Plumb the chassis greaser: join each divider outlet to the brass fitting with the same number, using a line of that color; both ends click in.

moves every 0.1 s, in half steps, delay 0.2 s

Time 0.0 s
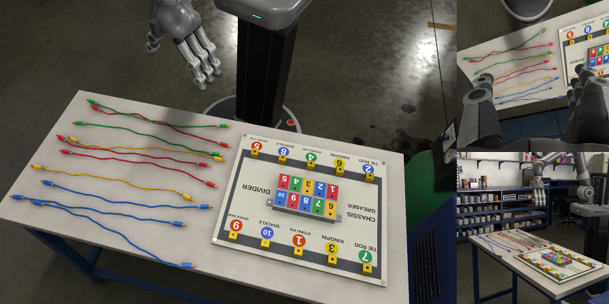C557 R467648414500600500583500444152t500408676i530590678m500590678r470590678e501539498

hold
R500506500
R500520500e500518500
R500536500e500536500
R500546500e500544500
R500544500e500542500
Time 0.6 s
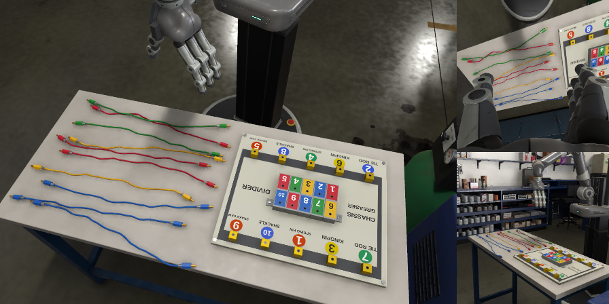C557 R467652414500600500583500444152t500408676i530590678m500590678r470590678e501543497

R500538500e502540501
R500524500e502534504
hold
hold
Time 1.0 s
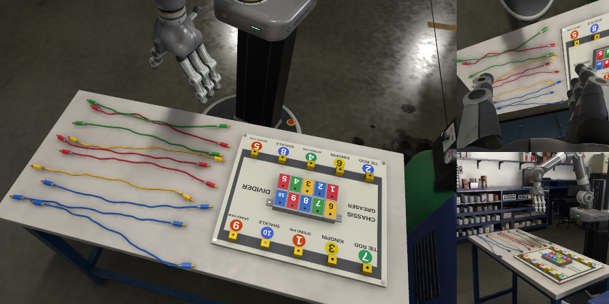C557 R468661414500600500583500444152t500408676i530590678m500590678r470590678e501551497

hold
hold
R500502500
Ri500502499r500502499
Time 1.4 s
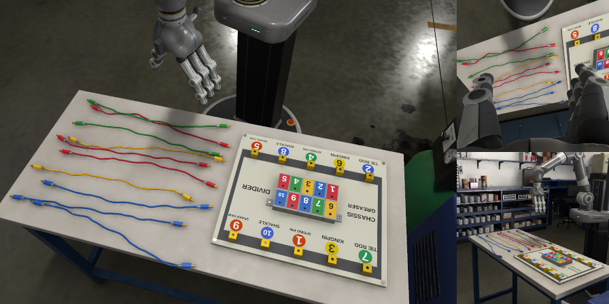C557 R467660414500600500583500444152t500408676i530590678m500590678r470590678e501552498

Ri500509496r500509496
Ri500517491r500517491
Ri500523488r500523488
Ri500520488r500520488
Ri500516489r500516489
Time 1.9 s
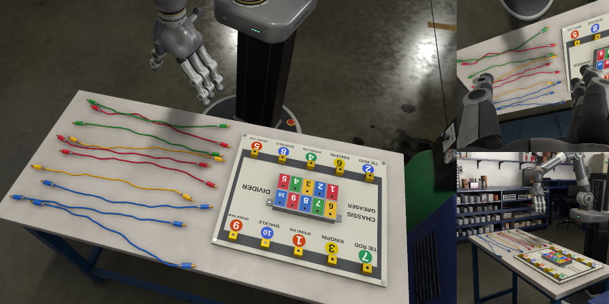C557 R467661414500600500583500444152t500407676i530611668m500590678r470611668e501552497

Ri500507495r500507495
Ri500505495r500505495
Ri500506495r500506495
Rt500507500m500494500
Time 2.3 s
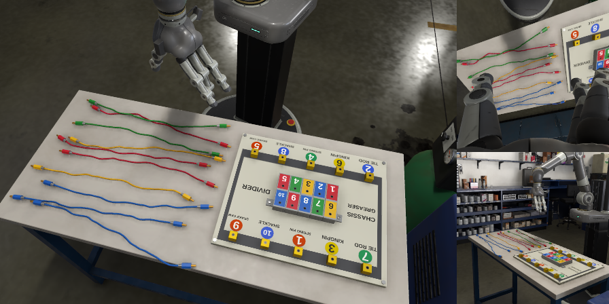C557 R467661414500600500583500444152t500407676i530620661m500590678r470620661e501552497

R500498500t500512500m500488500
R500496500t500511500m500489500
Rt500510499m500490499
Rt500508499m500490499
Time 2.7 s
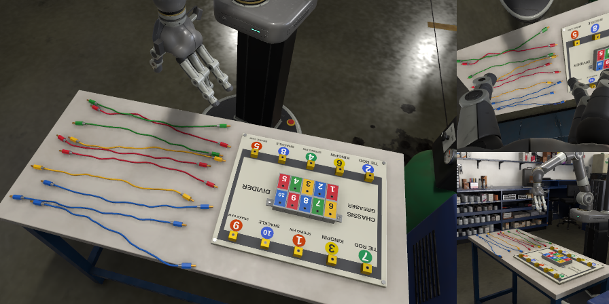C557 R467660414500600500583500444138t500418677i530625657m500579679r470625657e501552498

Rt500507500m500489500
Rt500506500m500488500
Rt500507500m500488500
Rt500507500m500488500 B499500503
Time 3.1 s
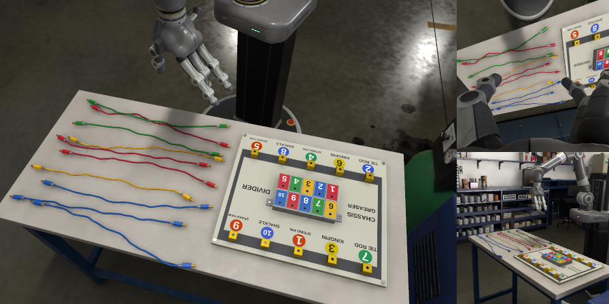C557 R467660414500600500583500444118t500426676i530625657m500567678r470625657e501552498

Rt500508499m500488500 B498500511
Rt500508499m500488500 B495500522
Rt500509500m500488496 B493500533
Rt500509500m500488491 B490500542
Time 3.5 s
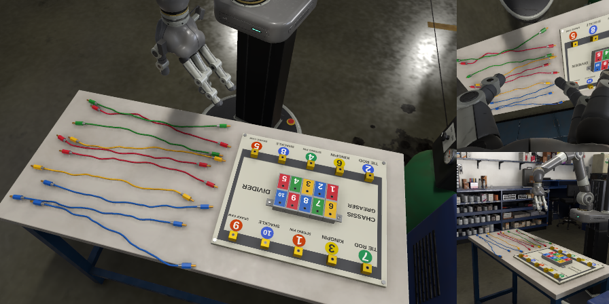C557 R472660413500600500585500447095t500434676i530625657m500552678r470625657e503552498

R503500500t500510500m500487484 B488499551
Rt500510500m500488486 B487499559
Rt500510500m500489491 B486499565
Rt500511494m500490497 B484499570
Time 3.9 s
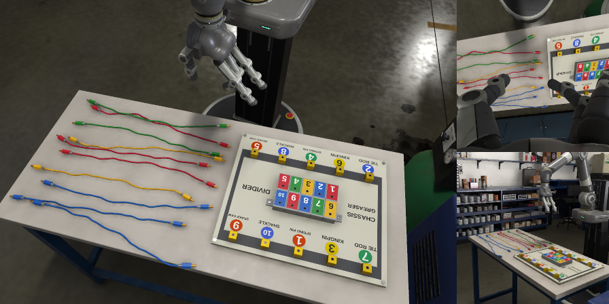C557 R498660410500600500593500462064t500446676i530625657m500534662r470625657e512552499

R501498502t500512489m500494499 B483499575
Rt500512485m500494500 B483499577
Rt500513487m500495500 B482499578
Rt500510491 B482499577
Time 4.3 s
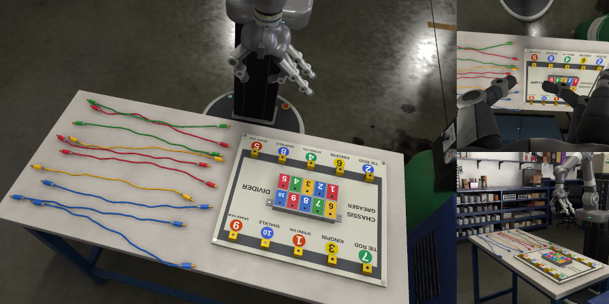C557 R528660413500600500598500482044t500459667i530625657m500526660r470625657e524552504

Rt500507496 B483499575
Rt500505499 B484499571
Rt500505501 B485499566
Rt500503501 B487499559
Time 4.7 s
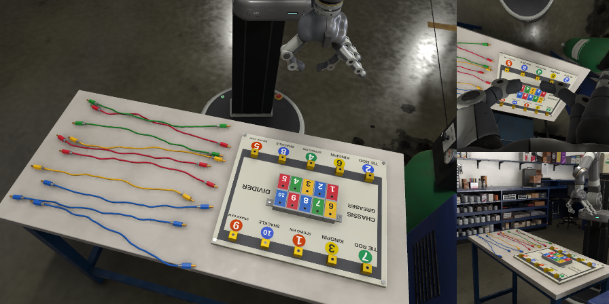C557 R560660424500600500600500505029t500469657i530625657m500522660r470625657e536552511

R498500500t500504499i500499501m500495498r500499501 B488499552
R498502498t500504500i500499500m500499500r500499500 B490499543
Rt500503499i500499501m500496498r500499501 B492499533
R498500498t500505498i500496504m500493497r500496504 B495500523
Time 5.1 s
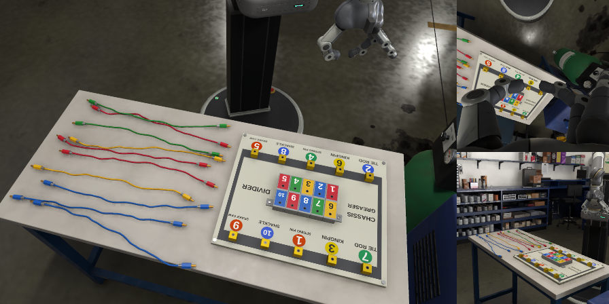C557 R582660437500600500597500523022t500474658i530623658m500520660r470623658e542552518

Rt500502500i500501499m500502500r500501499 B497500513
R496500498t500501501m500504502 B502500504
R498500498 B510500499
B521500498
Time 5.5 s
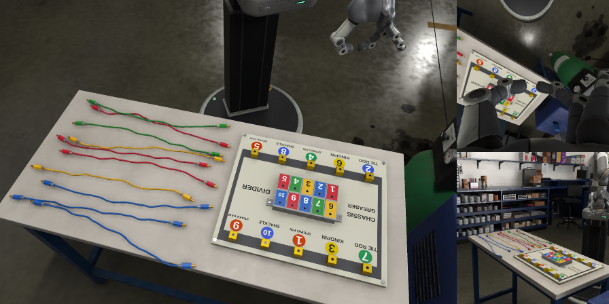C557 R585660440500600500597500526020t500477658i530623658m500520660r470623658e544551520

Rm500501500 B533500497
B543499497
B551499496
B557500498
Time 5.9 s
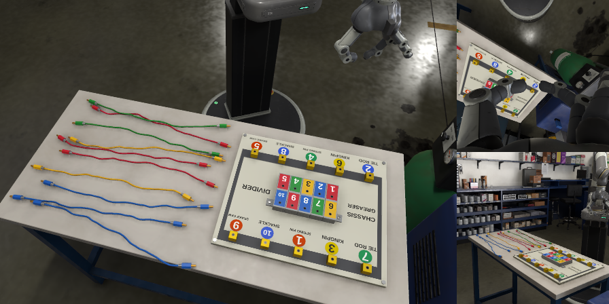C557 R588660423500600500597500525022t500476658i530624657m500522660r470624657e547551507

B561500498
B564500495
B564499494
B561499495
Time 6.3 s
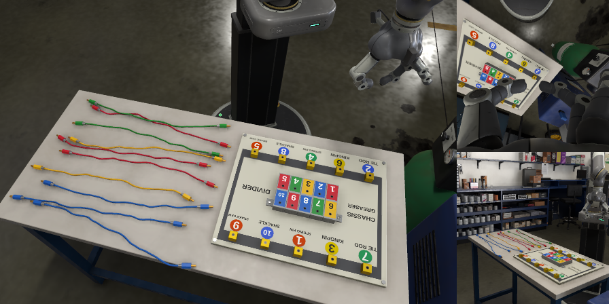C557 R593660396500600500597500524022t500476658i530624657m500522660r470624657e553552481

B555500497
B549500498
B540500497
B530500497
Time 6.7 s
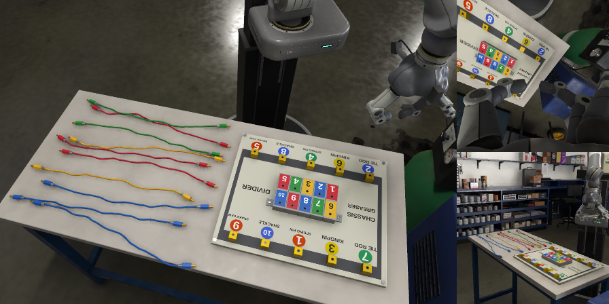C557 R597660372500600500597500522022t500476658i530624657m500522660r470624657e558552456

B519500498
hold
hold
hold
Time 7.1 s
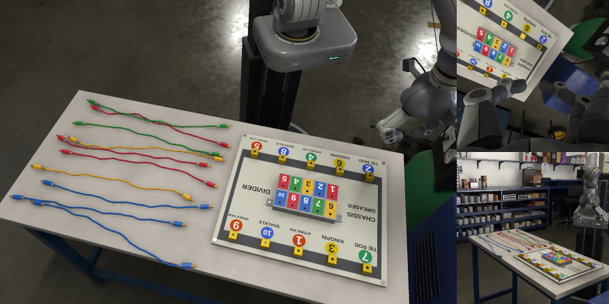C557 R599660365500600500598500522022t500476658i530624657m500522660r470624657e560552447

hold
hold
hold
hold
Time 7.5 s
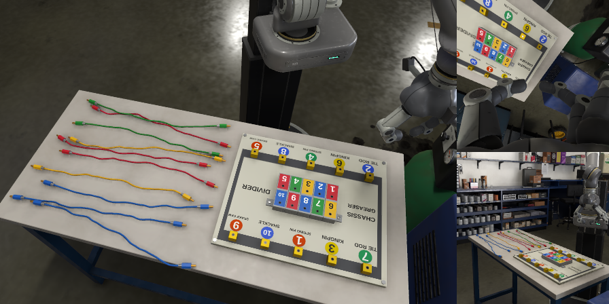C557 R598660365500600500598500522022t500476658i530624657m500522660r470624657e560552447

hold
R498500498500502500500
R496500496500506500500
R493502493502510500500
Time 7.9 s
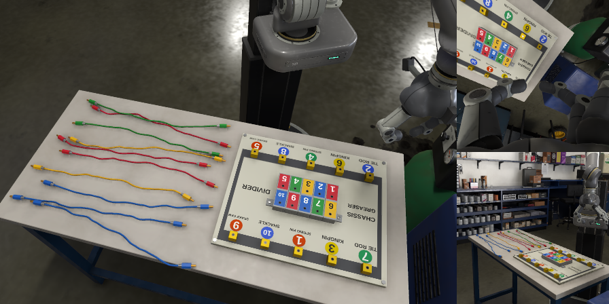C557 R598660365500600500598500521022t500476658i530624657m500522660r470624657e560552447

R491502489502514498500
R489504487502520498500
R486504485502524500500
R484504482502526500500
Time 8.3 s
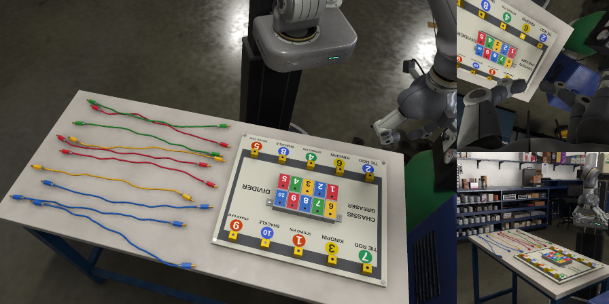C557 R596661363501600501599499510022t500476658i530624657m500522660r470624657e560552446

R482504478504530498500
R475504476504534498500
R471506475504538498500
R471508473504542500500
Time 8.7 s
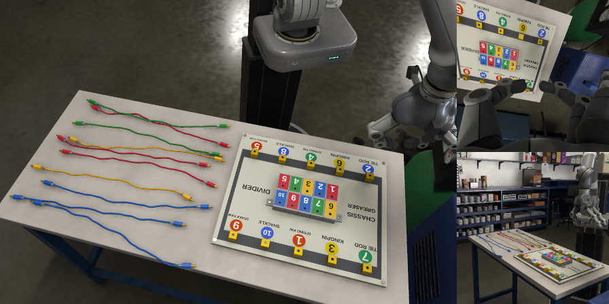C557 R592662358502600503599498487022t500476658i530624657m500522660r470624657e560554442

R469508471504546500500
R465508469504550500500
R461508468504552500500
R458510466506554499500
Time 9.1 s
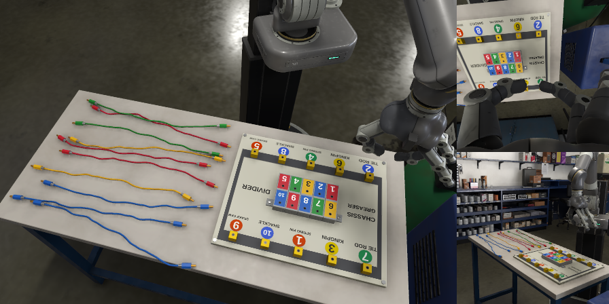C557 R585663352504600506588499453022t500476658i530624657m500522660r470624657e559556436

R454510464506556499500
R448512465506560499500
R446512465506562501500
R444512463506564501500
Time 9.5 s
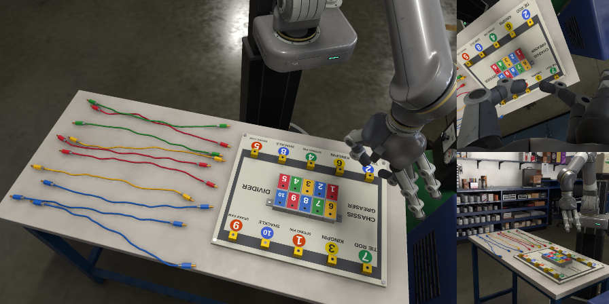C557 R573666344508599508554502416022t500476658i530624657m500522660r470624657e558559430

R444514463506566501500
R438514466508568503500
R436512466508568503500
R434514466506568503500
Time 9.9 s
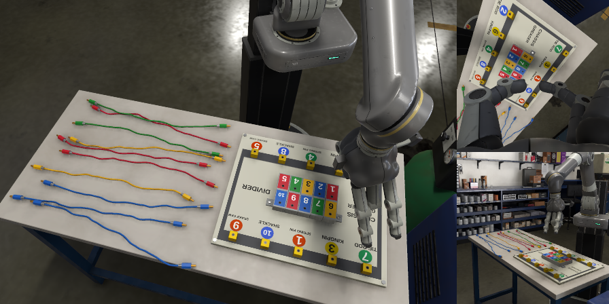C557 R560669336511599509505509401022t500476658i530624657m500522660r470624657e557564422

R431514469506570503500
R429514471507572505500
R429514471507572505500e483524470
R429514473507570505500e479524472
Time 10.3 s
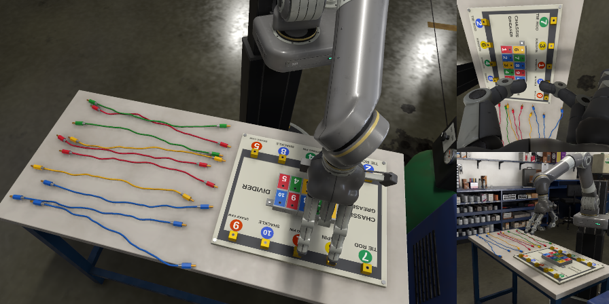C557 R545672329512599509451514414022t500476658i530624657m500522660r470624657e555569414

R427512477507570505500
R427512477507570505500
R430512479507570505500
R428512481507568507500
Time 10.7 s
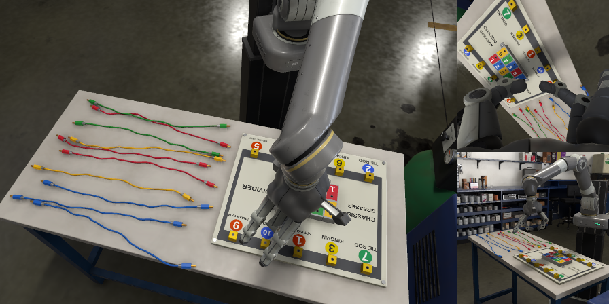C557 R529675323513599508413515453022t500476658i530624657m500522660r470624657e551576408

R430512483505566508500
R430512485505566508500
R433510489505564508500
R435510489505562508500
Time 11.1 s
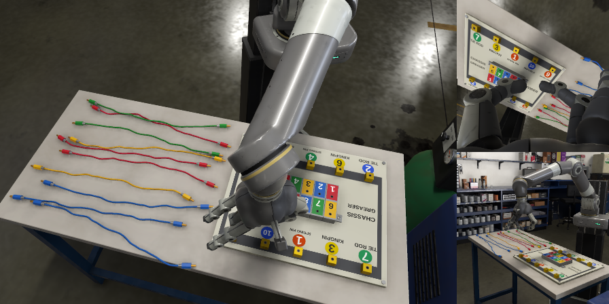C557 R513677320511599506401511503022t500476658i530624657m500522660r470624657e548583401

R439508490505562506500
R441508492503560506500
R443510494503556508500e478522486
R447508495503554508500e478522486
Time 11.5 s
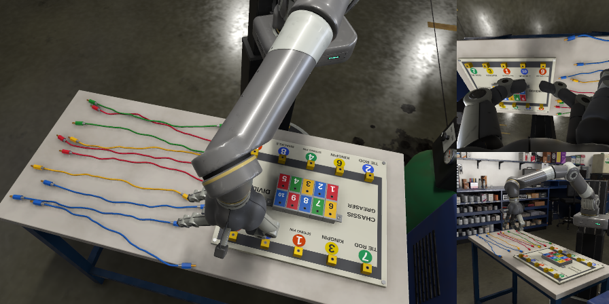C557 R499679317509599505413506549022t500476658i530624657m500522660r470624657e544589397

R449508495503552506500
R453508495503548506500
R455508496503546506500
R460508498503544506500
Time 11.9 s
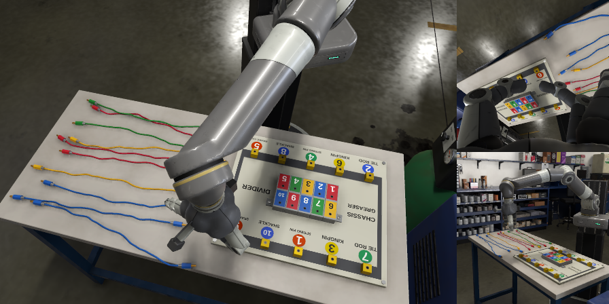C557 R488681316507600505439500579022t500476658i530624657m500522660r470624657e540595393

R462506498501540506500
R466506497501536506500
R470506499503534506500
R472506499501532506500
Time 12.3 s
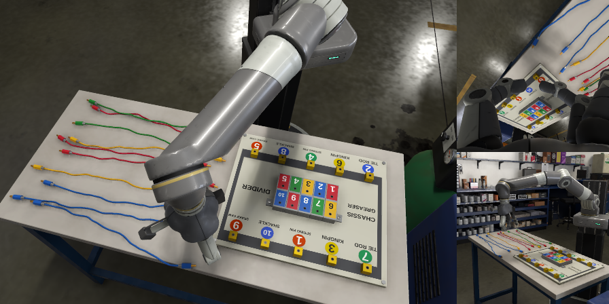C557 R480683316504600505466497594022t500476658i530624657m500522660r470624657e536600391

R476506498500528504500
R480504500500526504500
R482504500500522504500
R486504499500518504500
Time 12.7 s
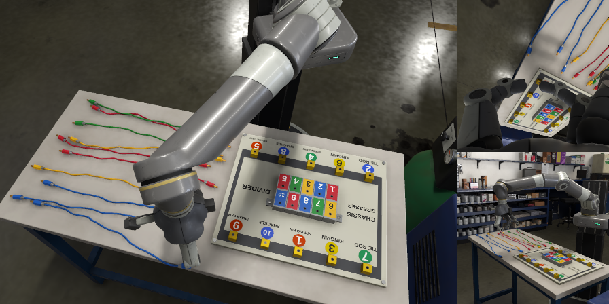C557 R474684316501600505487495599022t500476658i530624657m500522660r470624657e534604390

R488504499500516502500
R490502501500514502500
R490502501500510502500
R494502501500506500500
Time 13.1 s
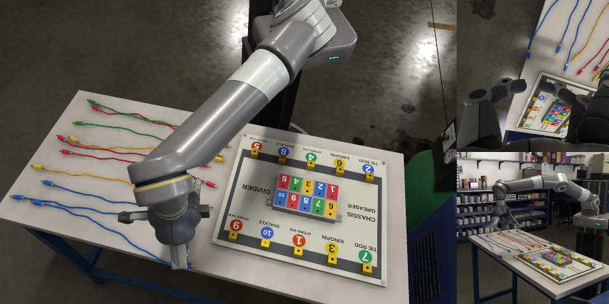C557 R472685316500600505498495600022t500476658i530624657m500522660r470624657e533606389

R496502500500504500500
hold
hold
hold
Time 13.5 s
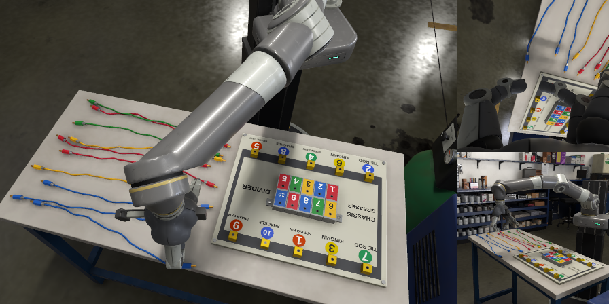C557 R471685316500600505502495600022t500476658i530624657m500522660r470624657e532607389

hold
R500514500
R498532498
R496558496
R493578495
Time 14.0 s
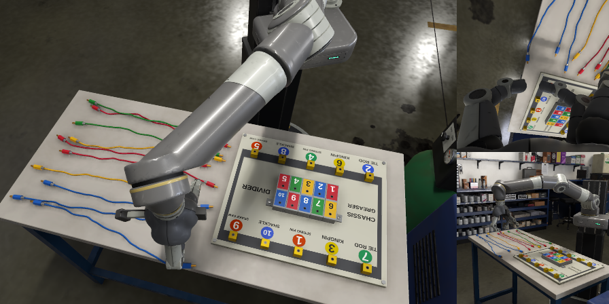C557 R471687316500600505501495600022t500476658i530624657m500522660r470624657e532608388

R493594495
R495598494
R496590496
R496572496
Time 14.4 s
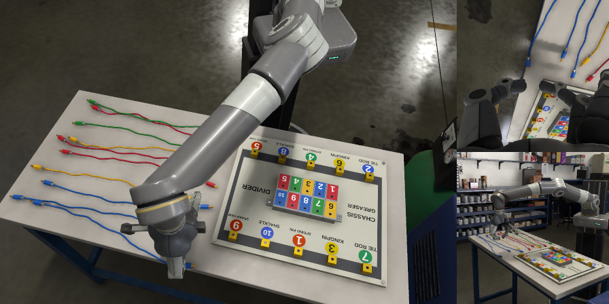C557 R470708314501600506501494600022t500476658i530624657m500522660r470624657e530618385

R498548498
R498530500
R500514500
R500506500
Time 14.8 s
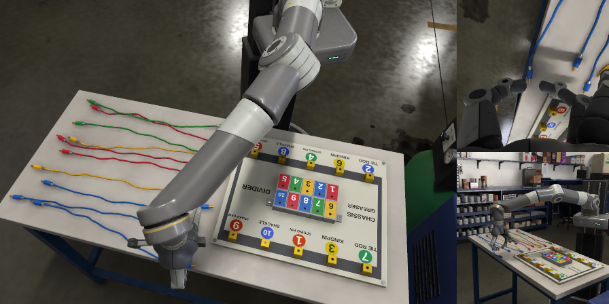C557 R469720314500600505501495600022t500476658i530624657m500522660r470624657e529625384

hold
hold
hold
hold
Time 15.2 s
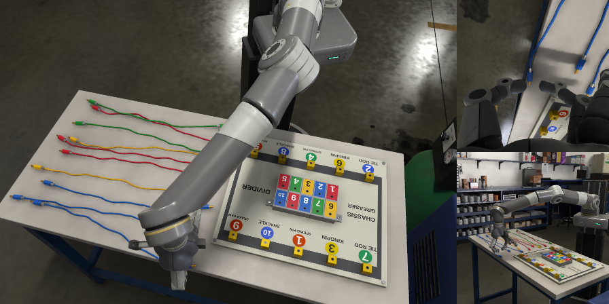C557 R469721314500600505501495600022t500476658i530624657m500522660r470624657e529625384

R500506500
R500516500
R500526500
R500532498
R498534498
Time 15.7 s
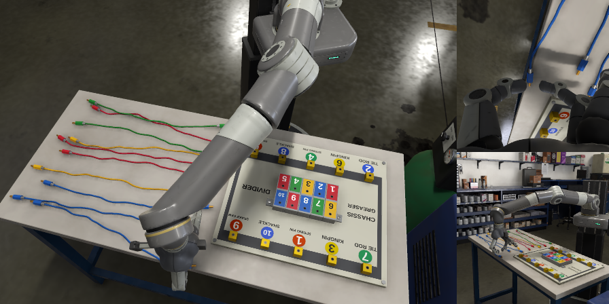C557 R469724314500600505501495600022t500476658i530624657m500522660r470624657e528627384

R498530500
R500518500
R502508500
R500504500
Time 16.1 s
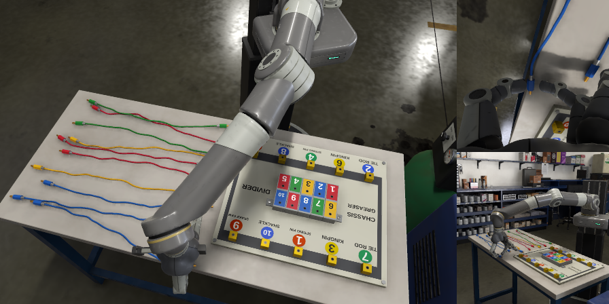C557 R469731314500600505501495600022t500476658i530624657m500522660r470624657e527631383

hold
hold
Rt500505500m500496500
Rm500495500
Rt500505500m500495500
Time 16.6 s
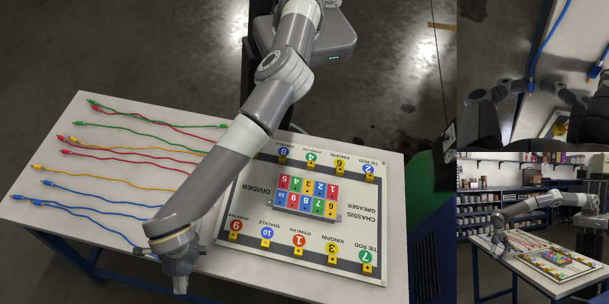C557 R469731314500600505501495600021t500477658i530624657m500521660r470624657e527632383

Rt500504500m500495500
Rt500503500m500495500
Rt500503500m500495500
Rt500504499m500495500
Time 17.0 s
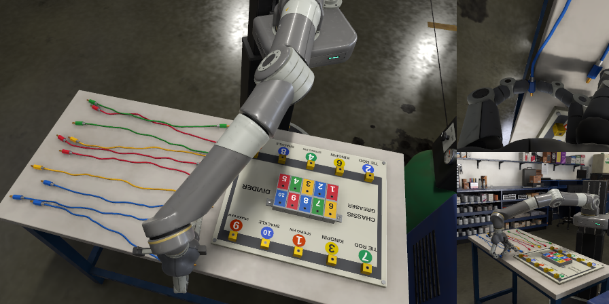C557 R469731314500600505501495600009t500482658i530624657m500515660r470624657e527632383

Rt500500499m500499499
Rt500502498i500496503m500496497r500496503
Ri500494505r500494505
Rt500503499i500493506m500495498r500493506
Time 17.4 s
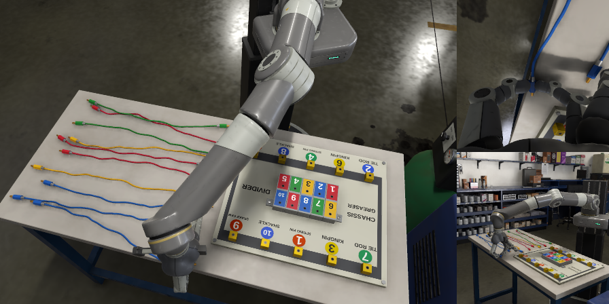C557 R469731314500600505501495600006t500483658i530624658m500513660r470624658e527632383

R500494500t500503499i500494505m500495498r500494505
R500486500i500492506m500494498r500493505
R500478500t500504498i500492506m500493497r500492506
R502472500t500505498i500492505m500492496r500492505
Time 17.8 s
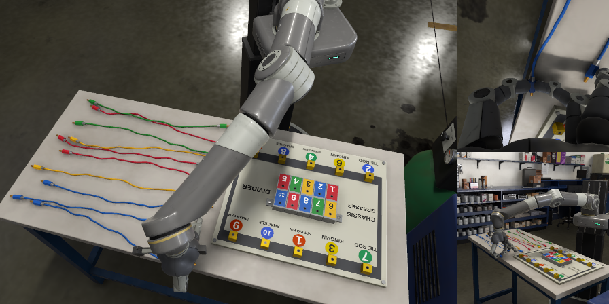C557 R468730314500600505501495600005t500484658i530617663m500512660r470616664e528631383

R502472500i500492505m500491495r500492505
R500476500t500506497i500492505m500490495r500492505
R500488500i500492505r500492505
R500496500i500492504r500492505
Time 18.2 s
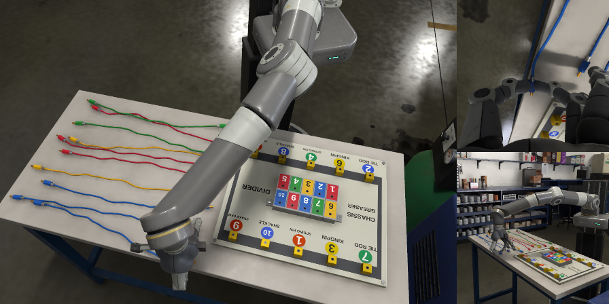C557 R469724314500600505501495600005t500484658i530607669m500512660r470606670e528627384

Ri500491504m500490494r500493504
Ri500493504
R500496502t500508496i500497502m500487493r500498500
R502486504t500509495i500503499m500486491r500502498
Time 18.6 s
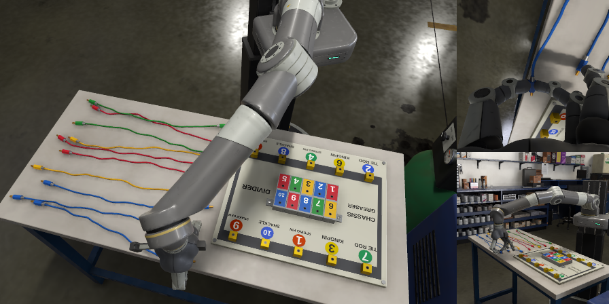C557 R469724314500600505501495600005t500484658i530598674m500512660r470598675e528627384

R505470510500496502500i500506497m500485491r500506497
R514452523501490508500t500510494i500507497m500484490r500507497
R526440534501486514500i500505497m500483490e581426508
R538438542500484522500t500511494m500482489r500502499
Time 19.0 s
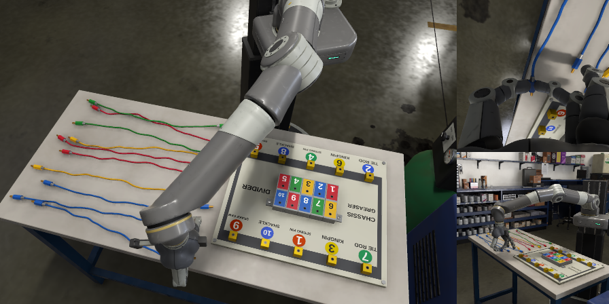C557 R470717316497600505498495600005t500484658i530602673m500512660r470602673e534619384

R545442548501482530500
R547448550501482534500m500481488e622422538
R549456549500482536500t500512493i500499501r500499500
R549464547500482538500i500498501m500480487r500498501
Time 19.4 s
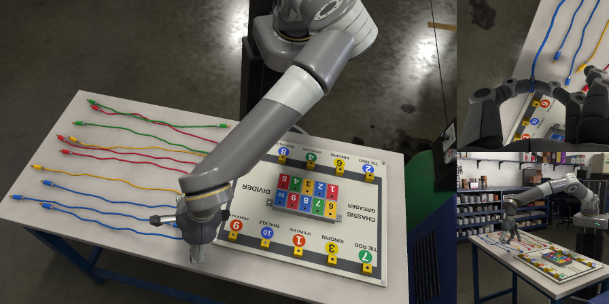C557 R480704327474596502484494599004t500484658i530604671m500512660r470604672e559601390

R551470545498482538500
R556476539496482539500t500513492i500497501m500478485r500498501
R558480534496482539500
R559482530494482539500t500514492i500498501m500477485r500497501
